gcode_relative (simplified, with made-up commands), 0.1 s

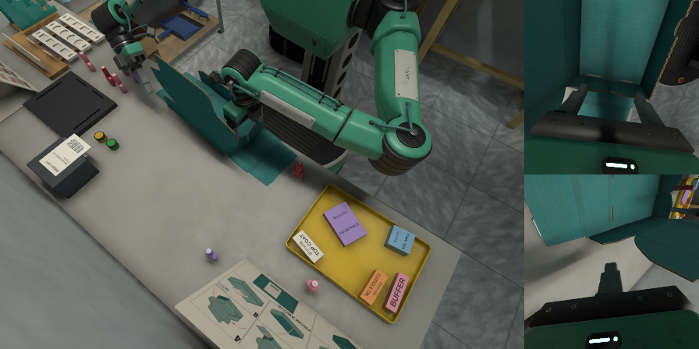R 598 -200 89, 20 70 -68, -16 71 69, 0. L 496 113 77, 0 0 -100, -100 1 0, 84. Base. Camera 832 481 752, -33 -31 -89, -67 74 -1

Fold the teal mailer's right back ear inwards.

T1 G91 G1 X-3.5 Y9.1 Z-11.8 A0.0 B-0.3 C0.0 S0.4
T2 G91 G1 X0.0 Y0.0 Z0.0 A0.0 B0.0 C0.0 S84.3
